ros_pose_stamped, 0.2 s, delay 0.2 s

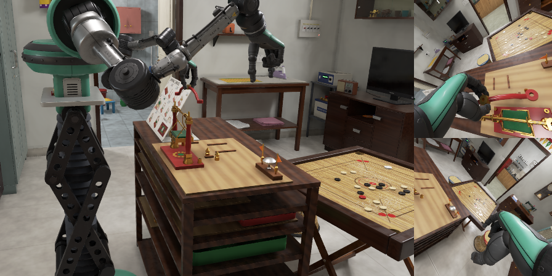R 468 -413 431, 7 3 -100, 91 41 8, 44, tips 15 6 124, 15 87 126, 6 44 74, -10 40 66, -22 39 60. L 432 140 314, 2 -2 -100, -90 -43 -1, 16, tips 15 -29 124, 24 -60 125, 5 -61 125, -10 -43 56, -22 -42 51. Base. Camera -61 -1365 563, 35 89 -29, 94 -35 3
right_pose: {position: {x: 0.4676, y: -0.4130, z: 0.4310}, orientation: {x: 0.540, y: 0.841, z: 0.032, w: 0.021}}
right_gripper: {position: 0.0445}
right_thumb: {thumb_x: 0.0154, thumb_y: 0.0059, thumb_z: 0.1241}
right_index: {index_x: 0.0151, index_y: 0.0872, index_z: 0.1258}
right_middle: {middle_x: 0.0062, middle_y: 0.0435, middle_z: 0.0741}
right_ring: {ring_x: -0.0100, ring_y: 0.0404, ring_z: 0.0660}
right_little: {little_x: -0.0216, little_y: 0.0393, little_z: 0.0597}
left_pose: {position: {x: 0.4315, y: 0.1400, z: 0.3143}, orientation: {x: 0.845, y: -0.535, z: 0.014, w: 0.004}}
left_gripper: {position: 0.0163}
left_thumb: {thumb_x: 0.0154, thumb_y: -0.0288, thumb_z: 0.1241}
left_index: {index_x: 0.0240, index_y: -0.0595, index_z: 0.1255}
left_middle: {middle_x: 0.0054, middle_y: -0.0606, middle_z: 0.1251}
left_ring: {ring_x: -0.0100, ring_y: -0.0430, ring_z: 0.0558}
left_little: {little_x: -0.0220, little_y: -0.0416, little_z: 0.0507}
base: {forward: 0.0000, left: 0.0000, turn_left: 0.000}

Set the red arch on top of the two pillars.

right_pose: {position: {x: 0.4677, y: -0.4131, z: 0.4303}, orientation: {x: 0.540, y: 0.841, z: 0.032, w: 0.021}}
right_gripper: {position: 0.0447}
right_thumb: {thumb_x: 0.0153, thumb_y: 0.0059, thumb_z: 0.1240}
right_index: {index_x: 0.0150, index_y: 0.0873, index_z: 0.1258}
right_middle: {middle_x: 0.0062, middle_y: 0.0435, middle_z: 0.0742}
right_ring: {ring_x: -0.0093, ring_y: 0.0399, ring_z: 0.0662}
right_little: {little_x: -0.0214, little_y: 0.0394, little_z: 0.0597}
left_pose: {position: {x: 0.3962, y: 0.1160, z: 0.3064}, orientation: {x: 0.804, y: -0.594, z: 0.000, w: -0.009}}
left_gripper: {position: 0.0016}
left_thumb: {thumb_x: 0.0170, thumb_y: -0.0425, thumb_z: 0.1203}
left_index: {index_x: 0.0222, index_y: -0.0523, index_z: 0.1227}
left_middle: {middle_x: 0.0054, middle_y: -0.0538, middle_z: 0.1222}
left_ring: {ring_x: -0.0101, ring_y: -0.0432, ring_z: 0.0557}
left_little: {little_x: -0.0217, little_y: -0.0415, little_z: 0.0506}
base: {forward: 0.0001, left: -0.0002, turn_left: 0.000}
